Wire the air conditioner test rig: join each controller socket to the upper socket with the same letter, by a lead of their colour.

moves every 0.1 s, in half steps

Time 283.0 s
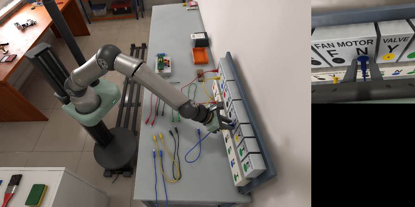C552 R568668345582557496496500400025e448598388

R490492499
R476484501
R462474502
R450470503500500500508
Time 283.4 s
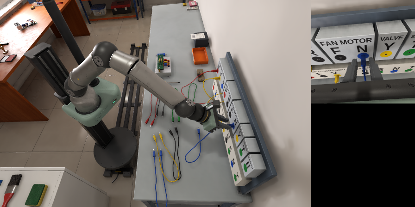C552 R564666345582557496496500400025e444593388

R427484508500492502500e454452505
R413506513502484502500
R417534519502472500500
R428554528500460500500
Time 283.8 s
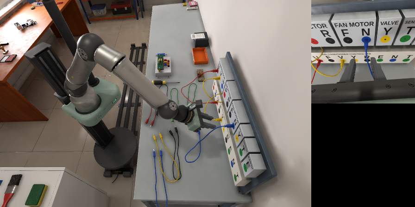C552 R548664347582557503504500400033e434584387

R446568531500454500500
R458578534500454500500
R468590532500456502500
R474594533502456502500
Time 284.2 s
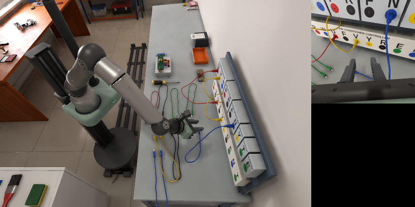C552 R536682355575557532540499408033e436591378

R482598533502460500500
R486598529500466500500
R491582524500476500500e535558480
R495560516500486500500
